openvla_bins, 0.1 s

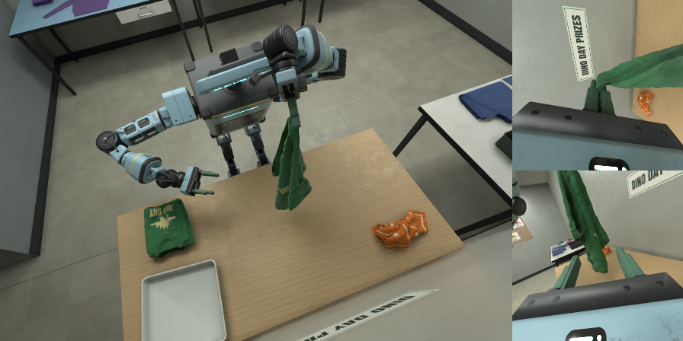R -170 52 934, 97 9 -25, -19 89 -42, 65. L 105 -124 615, 20 98 1, 22 -6 97, 3. Base. Camera 1131, -7 -49 -87

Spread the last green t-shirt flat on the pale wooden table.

133 128 134 125 131 125 151 126 128 128 128 130 127 0 128 128 128
